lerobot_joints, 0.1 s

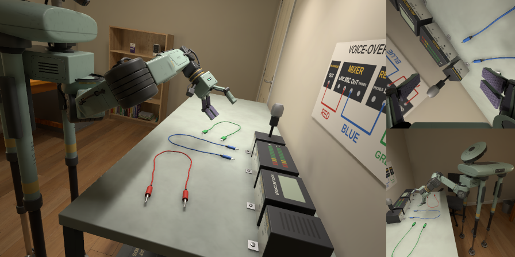R joints 56 113 -66 126 72 -101 33, 720 9 167, 71 -32 -63, -29 68 -67, 120. Torso joints 564. Base. Camera 533 -769 381, 10 93 -36, 99 -5 14
{"j1.pos": 56.3, "j2.pos": 112.8, "j3.pos": -65.6, "j4.pos": 126.4, "j5.pos": 71.7, "j6.pos": -101.0, "j7.pos": 33.4, "grip.pos": 100, "t1.pos": 564.1, "forward.pos": 0.0, "left.pos": 0.0, "turn_left.pos": 0.0}

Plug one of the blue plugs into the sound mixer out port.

{"j1.pos": 56.9, "j2.pos": 111.7, "j3.pos": -66.4, "j4.pos": 120.1, "j5.pos": 82.2, "j6.pos": -102.0, "j7.pos": 42.8, "grip.pos": 100, "t1.pos": 563.9, "forward.pos": -0.2, "left.pos": -0.1, "turn_left.pos": 0.0}
